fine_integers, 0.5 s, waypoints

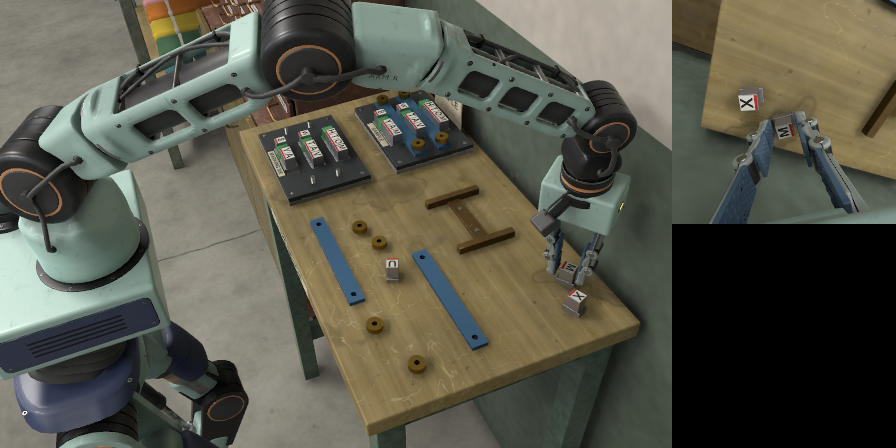R 666 -185 903, 9 8 -99, -58 82 1, 30. Base. Camera 182 -706 1622, 19 71 -68, 94 -34 -9
66557,-18521,90303,-9122,28863,756,2988,0,0,0

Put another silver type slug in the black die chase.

66553,-18541,89856,-9123,28858,744,1488,-17,10,-1
